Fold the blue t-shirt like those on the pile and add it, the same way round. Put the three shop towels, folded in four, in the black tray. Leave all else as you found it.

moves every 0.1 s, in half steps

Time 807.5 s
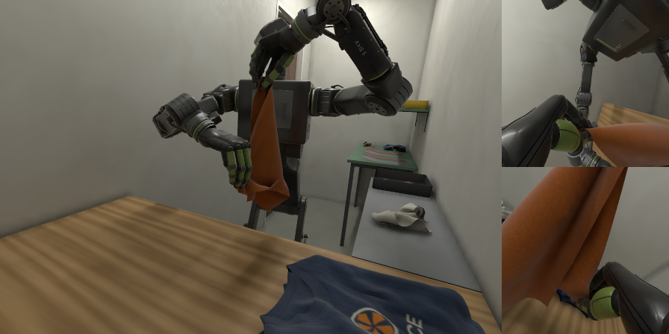C514 R496545396527595486583469454000t515539625i522550626m503549626r487547622l472549609e431520479 L507489421454589499547523415000t513459624i522452625m505450627r488453621l472451610e590491430

R463492497503520500500 L501504487504478499500e521498504
R462490496501520499500t505536481 L500506489506476497500
R460490498501520499500 L501506487506476497500
R463490497501520499500 L498506487504476499500
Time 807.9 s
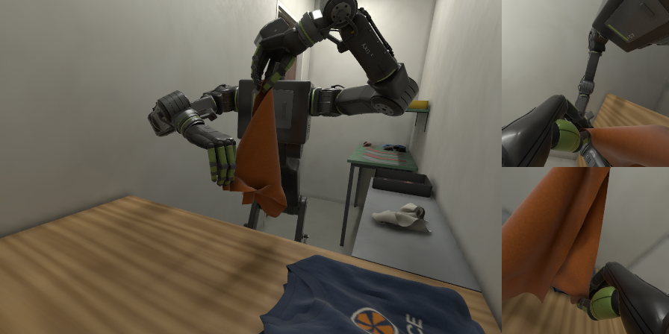C514 R488543395526595484575469442000t515539625i522550626m503549626r487547622l472549609e426519482 L507491418457590495561525425000t513459624i522452625m505450627r488453621l472451610e594491431

R463490497501520499500e477488514 L498506487503476497500
R465490499501520499500 L497506486504476496500
R463490500501520499500 L497506486506476497500
R466490500501520499500 L497506486506476500500
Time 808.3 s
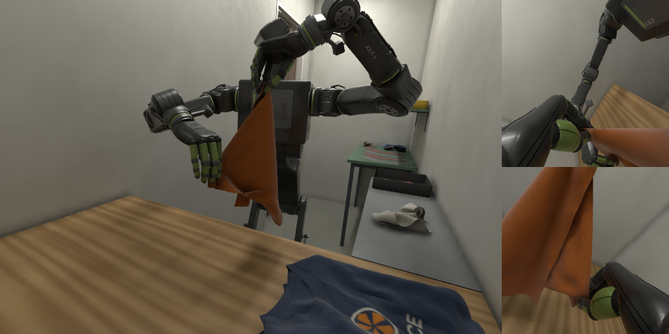C514 R480542394525595481565469431000t514539625i522550625m503549626r487547622l472549609e421517486 L506492414460591491574526438000t513459624i522452625m505450627r488453621l472451610e597491431

R466488500501520499500 L496508484506476500500
R467488502500518500500 L496506484506476500500
R466488503500518500500 L496506484504476501500
R466488503497518500500 L494506483504476501500
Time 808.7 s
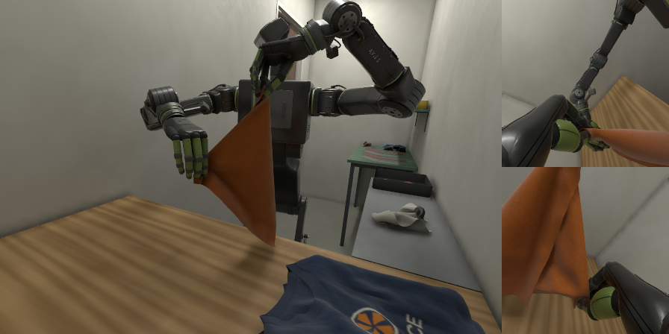C514 R473539394522595478555469422000t514539625i522550625m503549626r487547622l472549609e416515489 L505495410462592488584529454000t513459624i522452625m505450627r488453621l472451610e600492432

R466486503497518500500 L494508483507476501500
R468486505500520500500 L496508482507476501500
R469486503500520500500 L494508480504476501500e509494503
R469486503499518499500 L493506482504478501500
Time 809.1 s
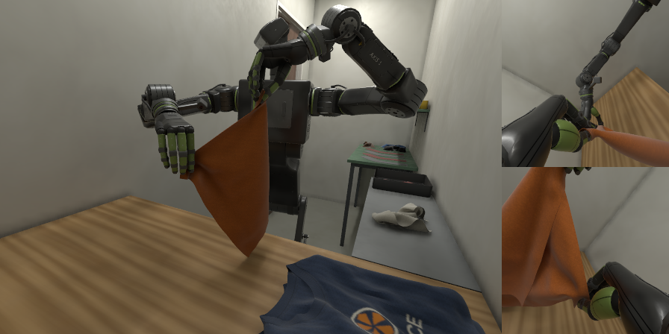C514 R465537394519595474543468416000t514539625i522549625m503549626r487547622l472549609e413514493 L504497405464592485590531471000t513459624i522452625m505450627r488453621l472451610e602492433

R468484505499518499500 L493506482506478503500
R469486506499518501500 L491508480507476501500
R470484504499518501500 L491508477506476500500
R470486504499518499500 L491508477504476501500
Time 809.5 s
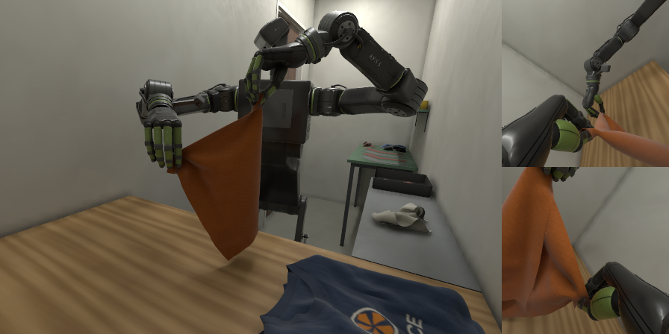C514 R458534394516594471532467411000t513540625i522549625m503549626r487547622l472549609e410512496 L502499400466592484594533488000t513459624i522452625m505450627r488453621l472451610e602492433

R470484504499518499500 L490508479506476503500
R472486506500518500500 L490510479507476501500
R473484504500520500500 L488508477506476500500
R475484503499520501500 L488510477504476501500
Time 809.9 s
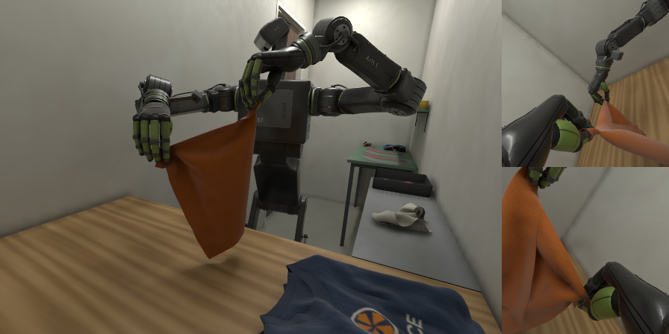C514 R452531394512594468519467408000t513540624i522549625m503549626r487547622l472549609e408511499 L499501394468593482594534506000t513459624i522452625m505450627r488453621l472451610e601491433

R475484503499518501500 L488510477504476501500
R476484504499518501500 L488510477504476501500
R479484504499518501500 L487510476503476503500
R479482504501518501500e497486500 L486512477503476503500e490492499
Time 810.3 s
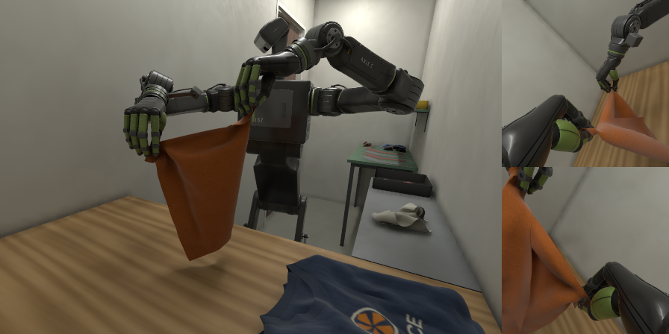C514 R447528395507594466506466406000t513540624i522549625m503549626r487547622l472549609e407510500 L496504389470593480591535524000t513458624i522452625m505450627r488453621l472451610e599491432

R477482503501516501500 L484514476503476503500
R479482504500516503500 L484514473503474503500
R479482504500518503500 L484514473503474503500
R480482503500518503500 L484514473503476503500
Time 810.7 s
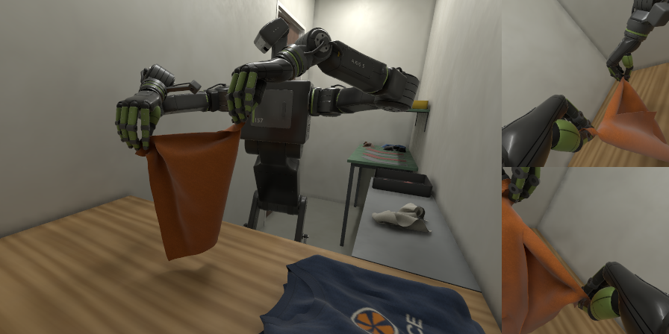C514 R441525395501594466495467406000t513540624i522549625m503550626r487547622l472549609e406507500 L493508383472593478584535541000t513458624i522452625m505450627r488453621l472451610e596489431

R480482503499518501500 L483516472503476503500
R482482504499518501500 L483518472503476503500
R482480504500518503500 L483518472503476503500
R483480503500518503500 L481518470503476503500
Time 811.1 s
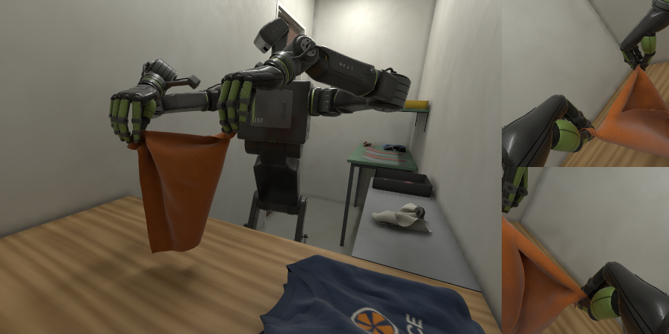C514 R437521395495594466483466408000t513540624i522549625m503550626r487547622l472549609e407506499 L488512376474593476574535557000t513458624i522452625m505450627r488453621l472451610e590490430

R483482503500518503500 L483518469503476503500
R484484504501516501500 L483518472501478501500
R487484504501514501500 L483514475501480501500
R489484503500512503500 L487512479501484501500e466498497
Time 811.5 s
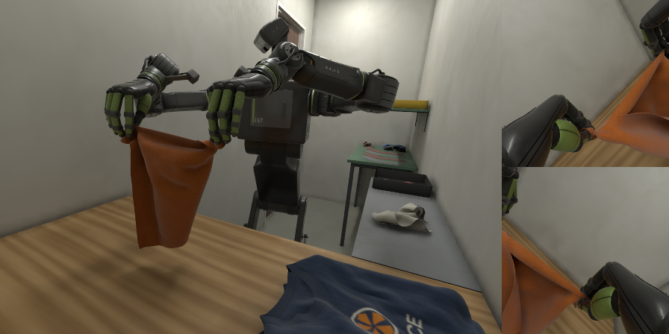C514 R433518395490594468473466410000t513540624i522549625m503550626r487547622l472549609e407504498 L484516369477594474564535568000t513458624i522452625m505450627r488453621l472451610e582491429

R493488501499508501500 L493508485501488501500
R497494503500504500500 L499502493
R500496503500502500500
hold
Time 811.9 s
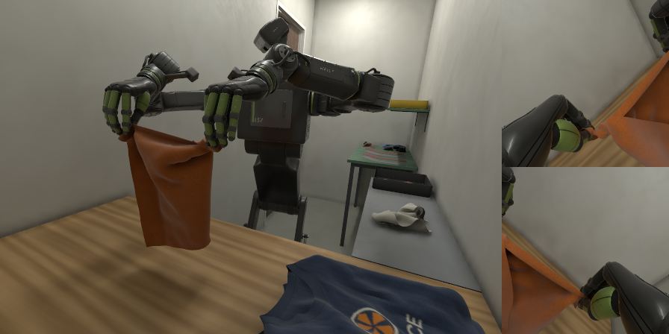C514 R432518395489594468470466411000t513540624i522549625m503550626r487547622l472549609e408503497 L483517368477594474561535571000t513458624i522452625m505450627r488453621l472451610e579491429

hold
hold
hold
hold
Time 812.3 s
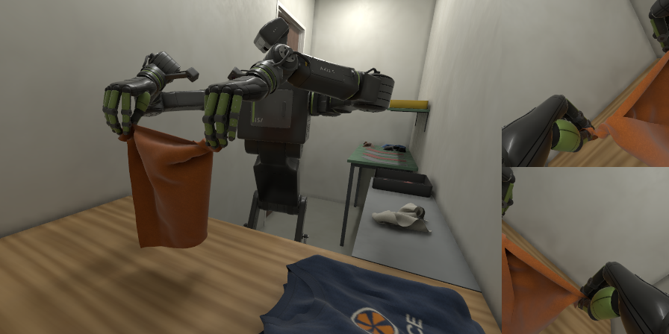C514 R432518395489594468470466411000t513540624i522549625m503550626r487547622l472549609e408503497 L483517368477594474561535571000t513458624i522452625m505450627r488453621l472451610e579491429

hold
hold
hold
hold
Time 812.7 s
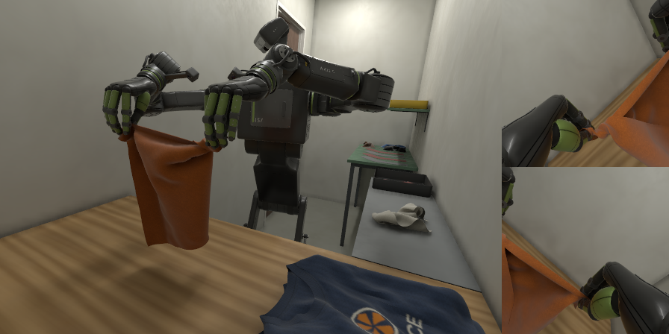C514 R432517395489594468470466411000t513540624i522549625m503550626r487547622l472549609e408503497 L483517368477594474561535571000t513458624i522452625m505450627r488453621l472451610e579491429

hold
hold
hold
hold
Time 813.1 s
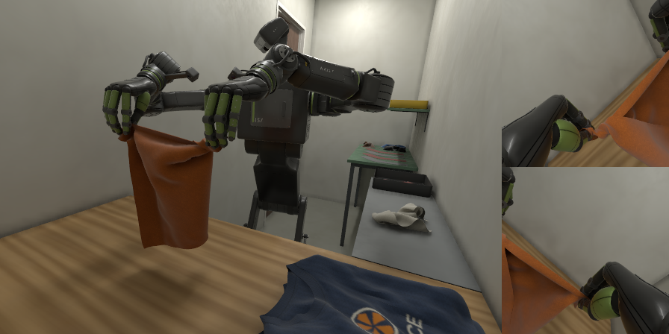C514 R432517395489594468470466411000t513540624i522549625m503550626r487547622l472549609e408503497 L483517368477594474561535571000t513458624i522452625m505450627r488453621l472451610e579491429

hold
hold
hold
hold
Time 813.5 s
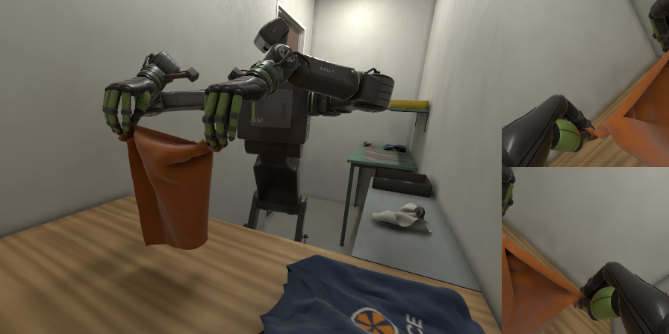C514 R432517395489594468470466411000t513540624i522549625m503550626r487547622l472549609e408503497 L483517368477594474561535571000t513458624i522452625m505450627r488453621l472451610e579491429

hold
hold
hold
hold
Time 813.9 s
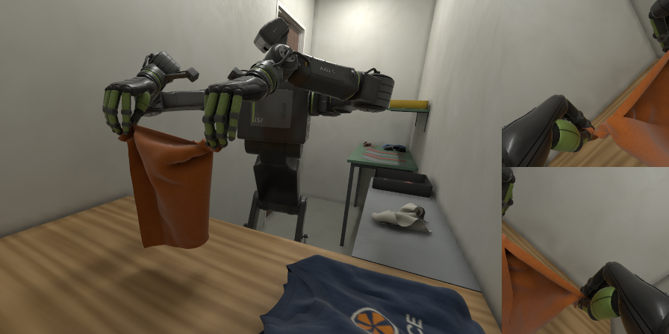C514 R432517395489594468470466411000t513540624i522549625m503550626r487547622l472549609e408503497 L483517368477594474561535571000t513458624i522452625m505450627r488453621l472451610e579491429

hold
hold
hold
R503508503 L504506501
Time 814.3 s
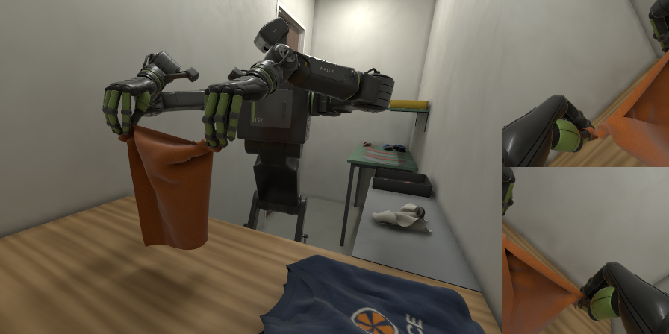C514 R432517395489594468470466411000t513540624i522549625m503550626r487547622l472549609e408503497 L483517368477594474561535571000t513458624i522452625m505450627r488453621l472451610e579491429

R503518503501500499500 L504518501501498499500
R504528501 L503528503503498497500
R503532500501500499500 L501534501503500497500
R504536501503500500500 L503536503503500497500
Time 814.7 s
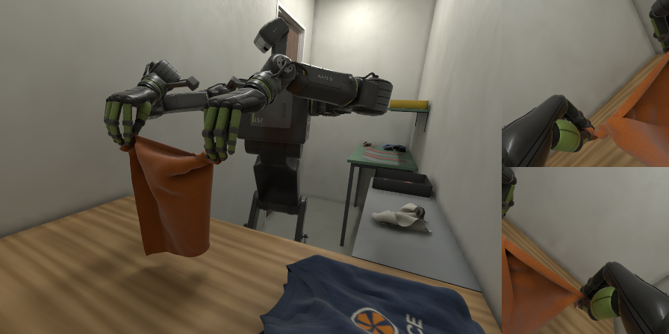C514 R433524395489595469470467410000t513540624i522549625m503550626r487547622l472549609e408506497 L483524368479595475561532572000t513458624i522452625m505450627r488453621l472451610e578493429

R504538501504500499500 L504536504503500497500
R507534507504500499500 L506532508503500497500
R511528514504500499500e497508506 L509530514503500497500
R516524524504500499500e494504509 L514526525503500497500
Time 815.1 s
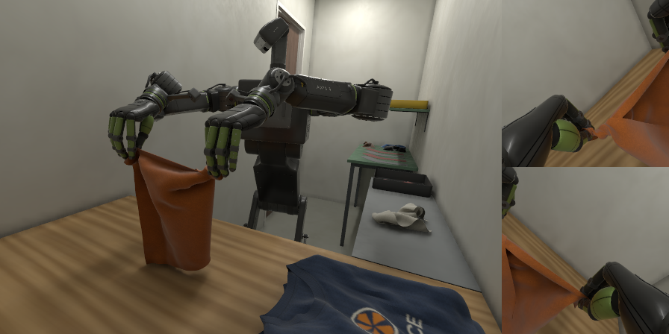C514 R434532397490596472469471409000t513540624i522549625m503550626r487547622l472549609e408509498 L484532370481596477562529573000t513458624i522452625m505450627r488453621l472451610e579497429

R520520534504500499500 L519522535506500497500e520500500
R523520539504500499500e499506504 L522520541506500497500e524500501
R524520541504500499500 L523520542503500497500
R523524539506500497500 L523524539503500497500
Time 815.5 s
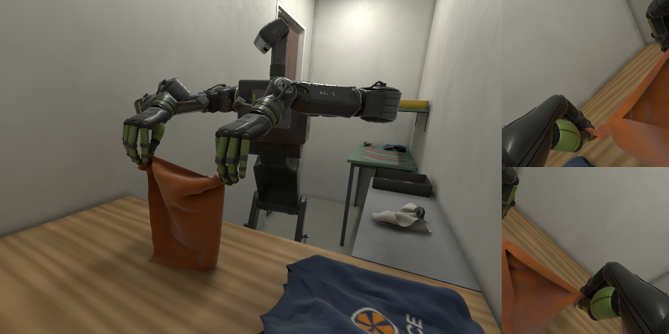C514 R439537405491597475469474409000t513540624i522549625m503550626r487547622l472549609e406510501 L488537378483597480563526573000t513458624i522452625m505450627r488453621l472451610e585498429

R522524535506500497500 L520524537504500496500
R519524532504498499500 L520526534504500496500
R517526531504498499500 L519526532506500497500
R517526531506498497500 L517526531506500497500
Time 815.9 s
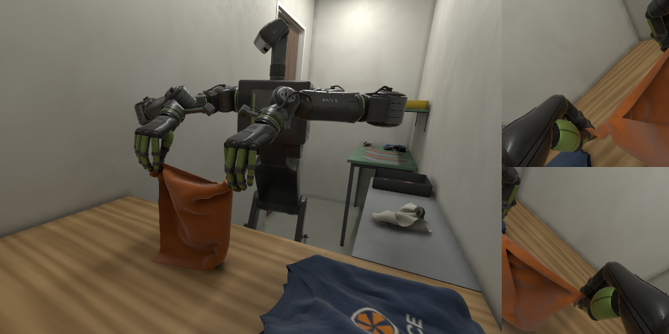C514 R443543412493597479469477407000t513540624i522549625m503550626r487547622l472549609e405513504 L492543385485598483563522574000t513458624i522452625m505450627r488453621l472451610e590500430

R519526530 L517528531504500496500
R517528531506500500500 L516528530504500496500
R516530530506500500500 L516528530
R517530528506498497500 L516530530503500497500
